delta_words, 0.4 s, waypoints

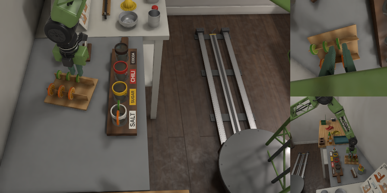R -250 817 656, 0 100 0, 98 0 -21, 20. Base. Camera 881, 1 83 56, 100 -1 0

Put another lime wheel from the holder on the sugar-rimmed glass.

R down 22 tipaway 0 B500500500
